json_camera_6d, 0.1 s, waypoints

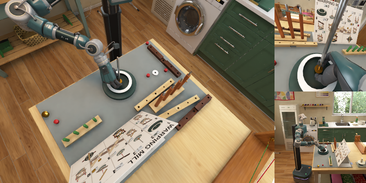R -106 -58 764, 33 33 89, 19 90 -40, 24, tips 15 27 124, 24 67 126, 6 66 125, -10 42 56, -22 42 51. Base. Camera 726, 9 -41 -91
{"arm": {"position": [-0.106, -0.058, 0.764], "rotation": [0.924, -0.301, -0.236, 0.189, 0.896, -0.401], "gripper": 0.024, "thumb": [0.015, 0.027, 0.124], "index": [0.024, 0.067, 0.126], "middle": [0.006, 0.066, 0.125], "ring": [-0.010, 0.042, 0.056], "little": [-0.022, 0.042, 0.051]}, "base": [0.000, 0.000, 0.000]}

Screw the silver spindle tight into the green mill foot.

{"arm": {"position": [-0.106, -0.057, 0.764], "rotation": [0.941, -0.126, -0.313, -0.020, 0.906, -0.423], "gripper": 0.010, "thumb": [0.017, 0.044, 0.119], "index": [0.023, 0.057, 0.123], "middle": [0.006, 0.058, 0.122], "ring": [-0.011, 0.042, 0.056], "little": [-0.022, 0.042, 0.051]}, "base": [-0.001, 0.000, 0.000]}
